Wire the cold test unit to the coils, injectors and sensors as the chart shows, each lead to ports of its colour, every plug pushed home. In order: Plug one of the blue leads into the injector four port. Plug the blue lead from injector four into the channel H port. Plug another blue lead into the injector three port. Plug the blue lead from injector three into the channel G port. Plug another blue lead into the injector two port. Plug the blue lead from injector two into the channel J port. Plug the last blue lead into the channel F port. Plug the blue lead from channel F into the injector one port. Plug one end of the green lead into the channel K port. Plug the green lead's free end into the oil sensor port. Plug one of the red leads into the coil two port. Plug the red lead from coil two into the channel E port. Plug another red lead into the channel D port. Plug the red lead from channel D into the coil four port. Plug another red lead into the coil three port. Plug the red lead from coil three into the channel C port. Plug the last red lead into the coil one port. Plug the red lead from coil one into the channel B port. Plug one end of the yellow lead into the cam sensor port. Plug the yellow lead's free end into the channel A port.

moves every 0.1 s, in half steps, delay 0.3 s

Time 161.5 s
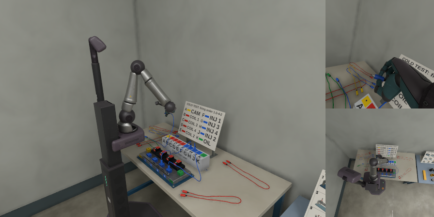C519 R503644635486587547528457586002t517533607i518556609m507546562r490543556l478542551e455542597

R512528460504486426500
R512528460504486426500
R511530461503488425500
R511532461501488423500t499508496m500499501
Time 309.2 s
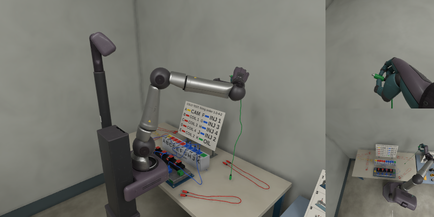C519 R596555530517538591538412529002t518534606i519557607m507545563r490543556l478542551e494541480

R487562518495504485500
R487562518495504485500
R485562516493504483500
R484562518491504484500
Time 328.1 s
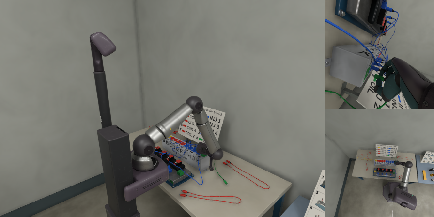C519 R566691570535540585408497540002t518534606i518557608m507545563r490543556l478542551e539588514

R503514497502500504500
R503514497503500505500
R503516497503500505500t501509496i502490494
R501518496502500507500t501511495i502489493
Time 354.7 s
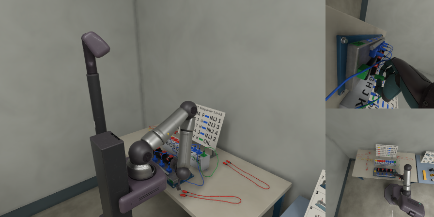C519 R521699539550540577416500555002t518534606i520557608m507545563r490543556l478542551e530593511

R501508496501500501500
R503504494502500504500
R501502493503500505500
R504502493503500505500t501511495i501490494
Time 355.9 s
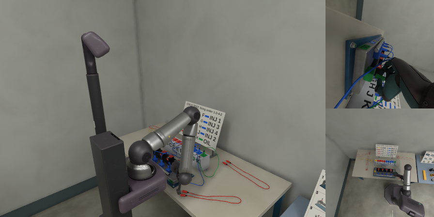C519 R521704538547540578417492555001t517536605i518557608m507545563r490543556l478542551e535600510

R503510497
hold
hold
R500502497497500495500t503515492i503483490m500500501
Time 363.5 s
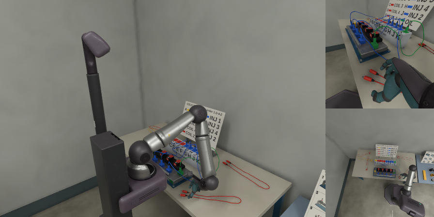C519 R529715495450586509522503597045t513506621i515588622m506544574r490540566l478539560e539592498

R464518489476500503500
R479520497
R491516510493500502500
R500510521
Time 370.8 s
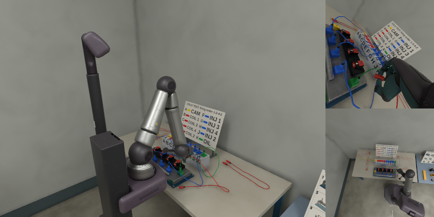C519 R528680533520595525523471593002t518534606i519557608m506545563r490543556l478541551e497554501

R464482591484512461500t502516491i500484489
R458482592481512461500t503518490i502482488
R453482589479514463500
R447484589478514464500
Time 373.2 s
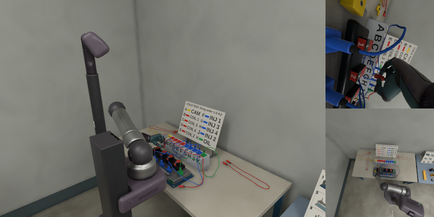C519 R497690590584542464540500592002t518534606i519557608m506545562r490544555l478542551e428594532

hold
hold
hold
hold
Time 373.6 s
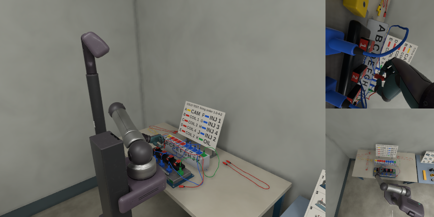C519 R497691590584542464539500592002t518534606i519557608m506545562r490544555l478542551e428595532

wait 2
R503494497
R504488496
R511480494500496500500
R515474492503494500500
R523466489503492500500
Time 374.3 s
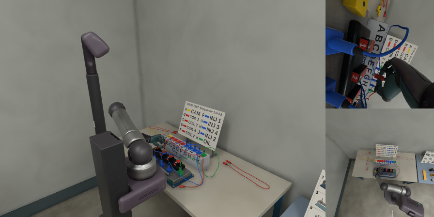C519 R497690590584542464539500592002t518534606i519557608m506545562r490544555l478542551e428595532

R528458487503492500500
R533450484504490498500e492464476
R537444479505486497500e484466473
R541438475507484495500e481462467
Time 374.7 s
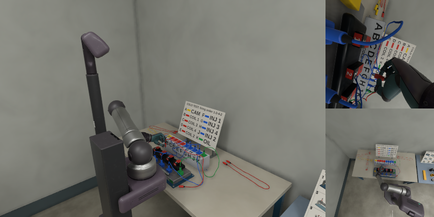C519 R500687590585542467536499593002t518534606i519557608m506545562r490544555l478542551e428592531

R547434472508482494500e480462466
R552430466509482492500e478466464
R557426463511480491500e475470465
R560422457512478489500e475474465
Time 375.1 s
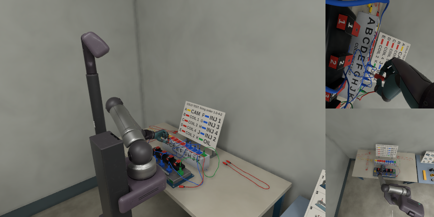C519 R507676587588541476528495596002t518534606i519557608m506545562r490544555l478542551e425584525

R564418452513476488500
R568416445515476486500
R572414441515474486500
R574412438518472486500
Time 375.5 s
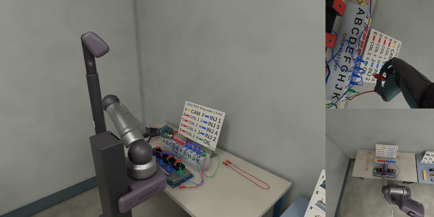C519 R516664581592537490516487598002t518534606i519557608m506545562r490544555l478542551e422579520

R577412435519470485500
R577412432520470483500t500510496i502489493m500500501
R577414429520470483500t500512495i502487492
R578414428520470483500t501513493i502486490
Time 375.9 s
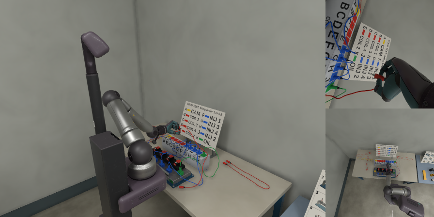C519 R529649573595529506501478597002t518534606i519557608m506545562r490544555l478542551e428571517

R578414425519472485500t502515492i501484489
R578414425518474486500t503517491i501483489
R578412425518476486500t504518490i502483488
R579408423516478488500
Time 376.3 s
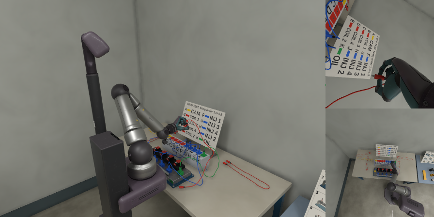C519 R541635562595519524483468593001t516535605i521557608m506545563r490544555l478542551e442563517

R581404425513480488500i504483489
R582400423512482489500
R584396424511484491500t503516491i503484490
R584390424507486493500t502512494i502488493m500500499
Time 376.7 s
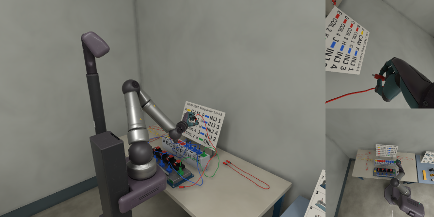C519 R554620551592509537469462587001t517535606i519557607m506545563r490544555l478542551e457559516

R584384424505488494500t502508497i502492496e556470459
R584378424503490494500e547472456
R585376423501490496500e546476458
R585374423500492497500e544478456
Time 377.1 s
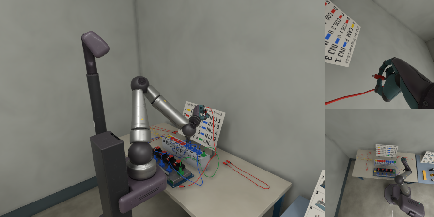C519 R567603540589503545460459582001t517535606i524556608m506545562r490544555l478542551e468553511

R582374423500492500500e546480458
R577376426e545484462
R571382432499496501500e545488468
R564392437499496501500e545492473
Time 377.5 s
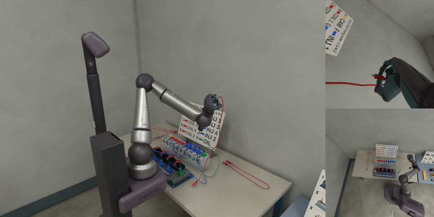C519 R581583529587502550455460580002t517534606i520557608m506545562r490544555l478542551e476550504

R558404441499496504500e547496475
R551414446500496506500e547500477
R545424449502498507500
R537436455503498505500
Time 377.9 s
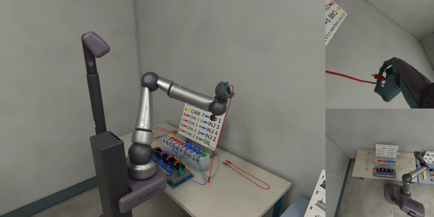C519 R591567520585503552454460579002t517534606i520557608m506545562r490544555l478542551e481548500

R532446461505498507500
R526458465505496507500
R519470469505496510500
R515482474505498510500
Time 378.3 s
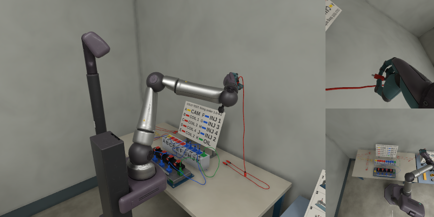C519 R599555512584506554454457578002t517534606i520557608m506545562r490544555l478542551e490548496

R509492478506498511500
R502502486508498509500t503509495m500500501
R497510492506496511500
R491522498508496512500
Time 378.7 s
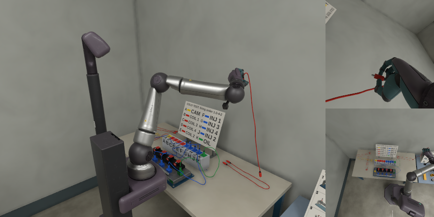C519 R602551508583510555455452576002t518534606i520557608m506545562r490544555l478542551e494549494

R487530502506496514500
R485536505506498514500
R485538508505498512500
R485540508505496512500
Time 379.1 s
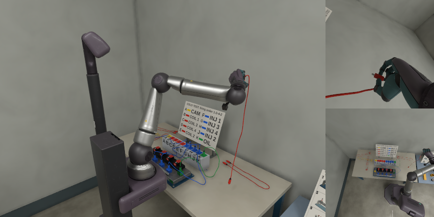C519 R601554508581513557457446573002t519534606i520557608m506545563r490544555l478542551e495549493

R484540509506496514500
R484540509506496514500
R482540508505496515500
R482538508505496515500e498502509
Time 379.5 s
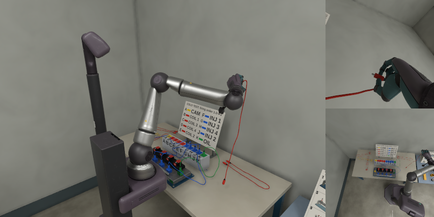C519 R599561509579517559460441570002t520534606i520557608m506545563r490544555l478542551e494548493

R482540508505496515500
R484540509505496512500
R485538508505498512500
R488528505503498508500
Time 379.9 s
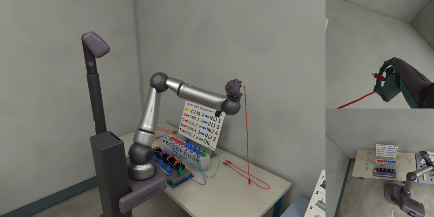C519 R596568511576521561463436567002t520534606i520557608m506545563r490544555l478542551e493548494

hold
hold
Rt500508496
hold
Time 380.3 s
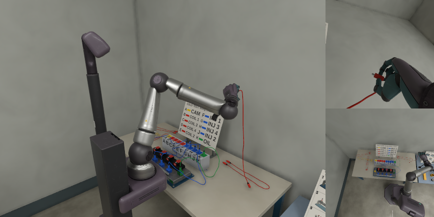C519 R594573513574524563466432565002t520534606i520557608m506545563r490544555l478542551e493549495

hold
R493512502503500505500
R488526505503498508500
R482538511506498511500
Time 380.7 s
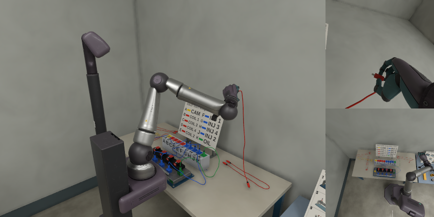C519 R594573513574524563466432565002t519534606i520557608m506545563r490544555l478542551e493549495

R477542514505498510500
R470548519505500510500
R466550523503502508500
R460554526502502507500e478500515
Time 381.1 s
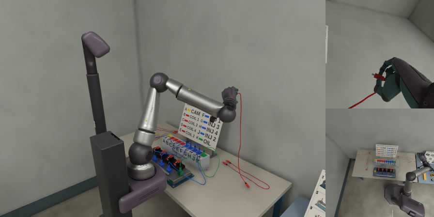C519 R592578514572526564469429563002t519534606i520557608m506545563r490544555l478542551e493549495

R456558531502504507500
R454562534500504506500
R450564538500506503500
R444568541499508501500i500491495
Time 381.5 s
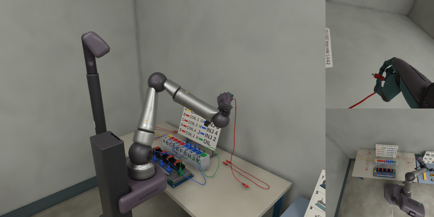C519 R587587519572528564473427563002t519534606i520557608m506545563r490544555l478542551e489549497

R440570543497510500500t500509496
R436572548496510502500t500508496e457502521
R431574551494510500500t501510495i502490494
R428578554493512499500t501512494i502488493
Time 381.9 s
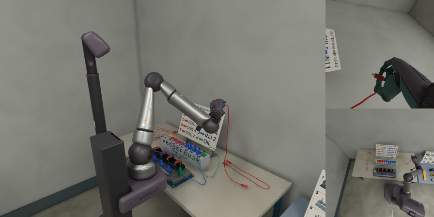C519 R579598525574529561477427564002t519534606i519557608m506545563r490544555l478542551e484548499

R424580558491514498500t501508496i501492495m500500499
R421580561489518498500
R416582564487518496500t501510495i502490494e431516535
R413582564484520497500t501509496i502490495e424522540
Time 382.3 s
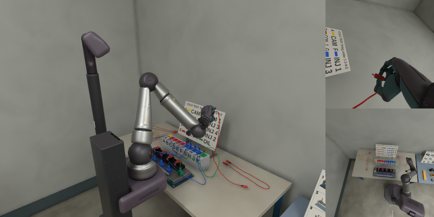C519 R568610534578531555481429568002t518535605i518557608m506545563r490544555l478542551e477549503

R412582566483520495500t501508497i502491496e419528540
R412582566481520497500t501510495i502490494m500500501
R412580566480520498500t501509496i502490495
R413578567480522498500t501510495i502489494
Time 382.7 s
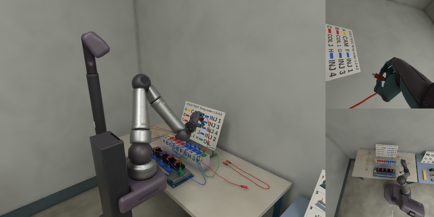C519 R555623545584533544487435574002t519535605i519558608m506545562r490544555l478542551e466552509

R415576566479522500500t501512494i502488493
R415576566477524501500t501514493i501486491
R415576566477524501500t502515492i502484490
R416574564476524503500t502517490i502483488
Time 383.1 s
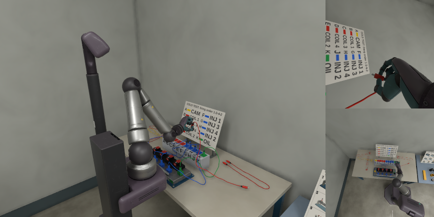C519 R541636556589536530495443582001t518535605i520557608m506545563r490544555l478542551e451558514

R417574563475524504500t502518490i502482488
R419572561475522504500i504483488
R420572560472522504500
R424572558473522506500
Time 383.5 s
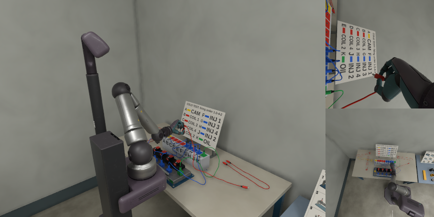C519 R528648566591539513507455589001t518535605i519557608m506545563r490544555l478542551e437564516

R428572557473522506500
R432572552473520506500
R438572549475518507500
R443568543475516507500
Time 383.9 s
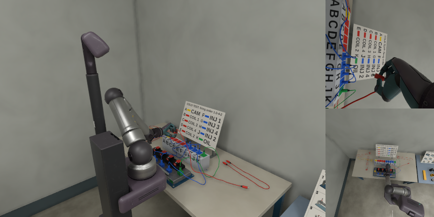C519 R516660575591542496519468593001t518535605i518557608m506545563r490544555l478542551e428572518

R450566538478516507500
R457560534479514505500
R462556530482512505500
R466552526485510505500t502514493i503486491m500500499
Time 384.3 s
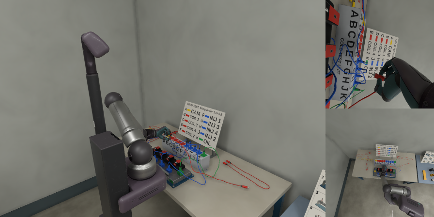C519 R507672583588543481529482594001t518535605i518557608m506545563r490544555l478542551e427579523

R470548522486510504500t501509496i502490494m500501499l500500499e509540529
R476542518486508504500t501507497i502491495e509538526
R480540514489506503500l501500500
R485534511492504503500
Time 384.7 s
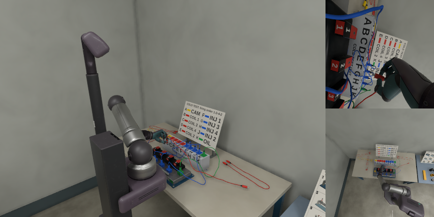C519 R501679587586543472535491593001t518535605i518557608m506545562r490544555l478542551e430583527

R488532508493504502500
R492526506493504502500
R493522505
R496518502
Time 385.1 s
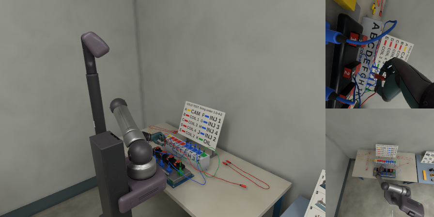C519 R498687589584542466538498592002t518534606i519557608m506546562r490544555l478542550e431590532

R499514499
R499508499
R499504499
hold
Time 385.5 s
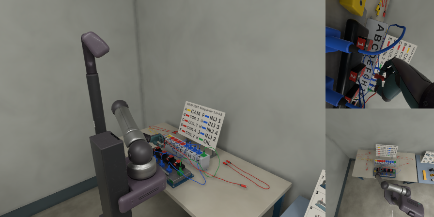C519 R497690590583542464539500592002t518534606i519557608m506546562r490544555l478542550e432593533

hold
hold
R501514496
R501528493
R501532493
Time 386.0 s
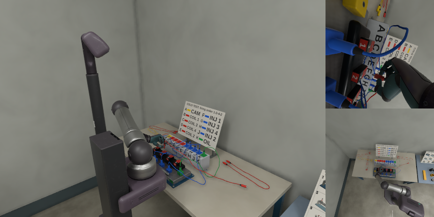C519 R497691590583542464539500592002t518534606i519557608m506546562r490544555l478542550e432593534

R500526494
R500518497
R500514497e492520503
R497510497503500497500e486522501
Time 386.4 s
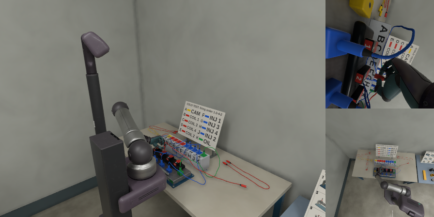C519 R497695590583542464539500592002t518534606i519557608m506546562r490544555l478542550e432596535

R494506497505500494500
R493508496508500491500t501509496i501490494m500499501
R494510495509500492500t502511495i502488493
R495514493510500495500t502513494i503487492
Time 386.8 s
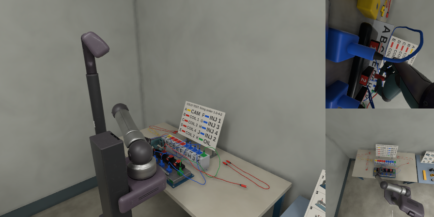C519 R497697590584541464540499592002t518535605i519557608m506546562r490544555l478542550e430599535

R498516493508500497500t502514493i502485490
R498520493t503516492i502483489
R500520494t504517490i504482488
hold
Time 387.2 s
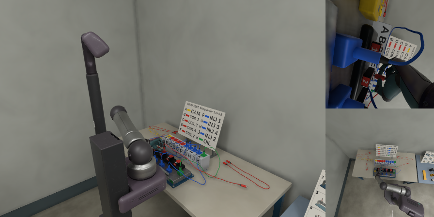C519 R496698590585540466540493592001t517535605i520557608m506545563r490544555l478542550e428602535

R501516493t505517491
hold
R500510494
hold
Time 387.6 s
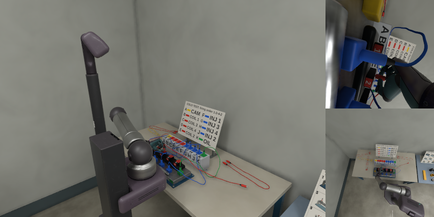C519 R496699590586540467540491591001t516535605i518557608m506545563r490544555l478542550e428604535

hold
R500504497493500502500t503509496i502490495
R500498500488500505500t501500500i500499500
Rt500498500i500502500
Rt500496501i500503500
Rt500491501i499510499m500499503r500499502l500499501
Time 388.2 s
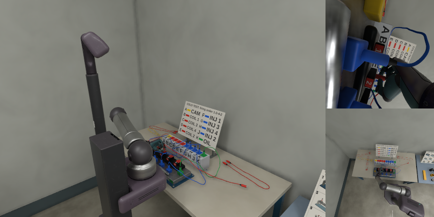C519 R496699590586540467540491591001t515535605i518558608m506545563r490544555l478542550e428604535

R499496499t501491501i499510499m500499507r500497504l501498505
R494494500t501495500i499506499m500498507r500498504l500498504
R487492502i500501500m500500506r500499507l501498506
R478486507t501501500m500500504r500499505l500500503
